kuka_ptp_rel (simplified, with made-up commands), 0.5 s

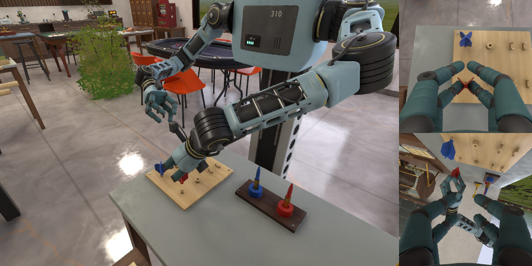R joints 8 46 -18 104 -73 57 2, 470 -129 166, 25 90 -36, -94 14 -30, 25, tips 19 -21 131, 19 21 131, -19 21 131, -19 -21 131. L joints 80 26 -105 65 124 -50 23, 565 42 93, 1 -57 -82, -100 -2 0, 3, tips 19 10 131, 19 -9 131, -19 -10 132, -19 11 132. Torso joints 745. Base. Camera 828 403 487, -59 -61 -53, -71 70 -2

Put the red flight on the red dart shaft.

R: GRIP(25.1)
L: PTP_REL {A1 15.65, A2 25.22, A3 -11.16, A4 34.22, A5 -15.26, A6 10.16, A7 31.94}
L: GRIP(3.1)
L: SET_ring({ring_x 0.0, ring_y -1.0, ring_z -0.1})
